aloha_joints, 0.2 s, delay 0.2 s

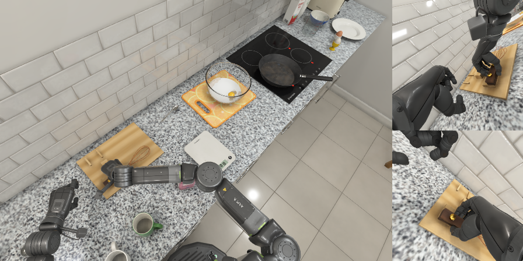R joints 96 -4 -95 54 66 -63 54, 630 107 43, 0 0 -100, 98 21 0, 26, tips 15 25 124, 21 66 125, 4 67 125, -12 68 122, -28 67 109. L joints 76 59 -66 92 90 -32 -10, 621 244 115, 41 -29 -86, -71 50 -50, 18, tips 17 -24 107, 17 -70 108, 6 -44 74, -10 -40 66, -21 -39 59. Torso joints 271. Base. Camera 195 91 1046, 37 -37 -85, -58 -81 10
[1.321, 1.032, -1.157, 1.599, 1.572, -0.555, -0.168, 0.19, 0.017, -0.024, 0.107, 0.017, -0.070, 0.108, 0.006, -0.044, 0.074, -0.010, -0.040, 0.066, -0.021, -0.039, 0.059, 1.671, -0.078, -1.653, 0.939, 1.148, -1.100, 0.939, 0.27, 0.015, 0.025, 0.124, 0.021, 0.066, 0.125, 0.004, 0.067, 0.125, -0.012, 0.068, 0.122, -0.028, 0.067, 0.109, 0.271, 0.000, 0.000, 0.000]

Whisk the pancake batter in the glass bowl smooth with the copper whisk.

[1.321, 1.032, -1.157, 1.599, 1.573, -0.555, -0.169, 0.19, 0.017, -0.024, 0.107, 0.017, -0.070, 0.108, 0.006, -0.044, 0.074, -0.010, -0.040, 0.066, -0.021, -0.039, 0.059, 1.671, -0.078, -1.654, 0.939, 1.148, -1.100, 0.940, 0.08, 0.018, 0.056, 0.112, 0.021, 0.051, 0.120, 0.004, 0.058, 0.122, -0.012, 0.064, 0.121, -0.028, 0.063, 0.109, 0.271, 0.000, 0.000, 0.000]
